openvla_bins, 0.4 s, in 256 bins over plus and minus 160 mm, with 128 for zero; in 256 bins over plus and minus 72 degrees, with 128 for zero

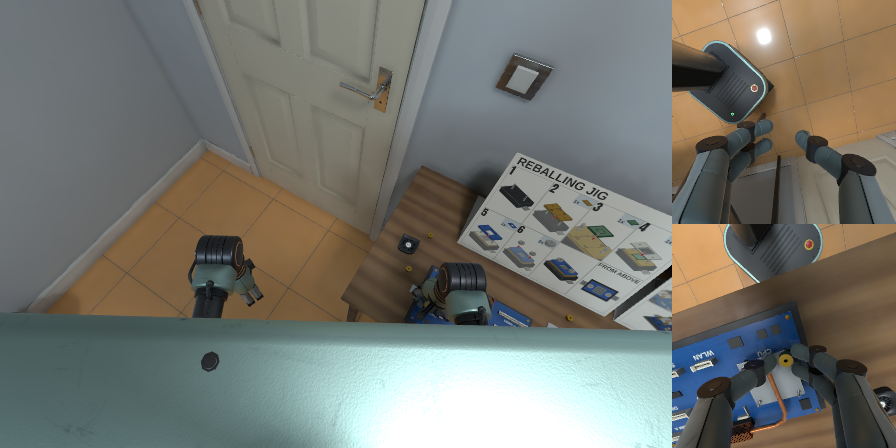R 240 211 810, 0 44 90, -68 -66 32, 15, tips 0 -17 145, 12 16 146, -12 15 146. L -224 164 798, -3 46 89, -62 -70 35, 24, tips 0 21 145, 12 -20 147, -12 -20 146. Base. Camera 872, 0 -44 -90

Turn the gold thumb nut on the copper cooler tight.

128 127 129 128 90 50 31 128 128 128 128 128 128 128 128 128 128 128 128 128 128 128 48 128 128 128 128 128 128 128 128 128 128 128 128
